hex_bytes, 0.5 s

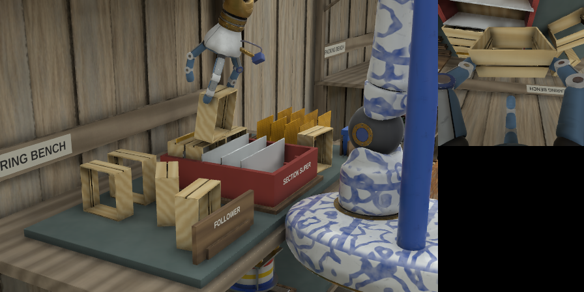R -31 237 1365, -36 91 21, -79 -18 -59, 104, tips 0 -67 147, 59 35 146, -38 22 147. Base. Camera 1373, 0 27 96, 100 1 0

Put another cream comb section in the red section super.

6C12C17C588F88D921601800800800800800800800800800800800800
